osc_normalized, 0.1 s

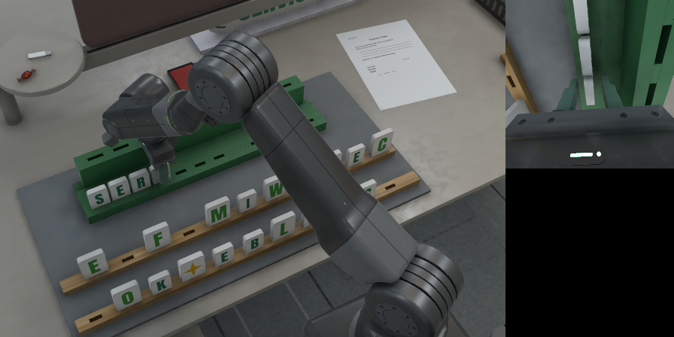R 627 225 67, 0 0 -100, 100 2 0, 36. Base. Camera -278 451 1223, 56 -28 -78, -45 -89 0

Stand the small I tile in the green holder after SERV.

[-0.002, 0.001, 0.009, 0.000, 0.000, 0.000, 0.35, 0.000, 0.000, 0.000]
